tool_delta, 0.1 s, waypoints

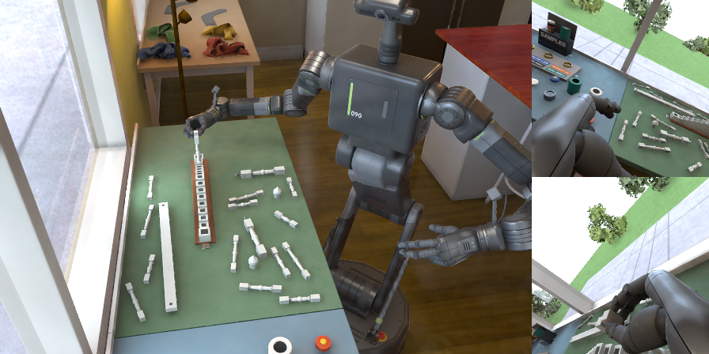R -261 921 1518, 12 7 -99, -99 0 -12, 9, tips 18 34 124, 26 58 125, 7 58 125, -11 43 56, -22 42 51. L 375 817 854, -55 50 67, 78 0 63, 96, tips 15 12 123, 23 -106 124, 6 -106 125, -10 -40 66, -22 -39 60. Base. Camera 1893, 0 59 80, 100 0 0

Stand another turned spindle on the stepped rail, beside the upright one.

R490499500500500501491t501539480i494479490m498481489r501499500l501499501 L501500500500500499500t500500500i500500500r500500500l501501500 B500499500
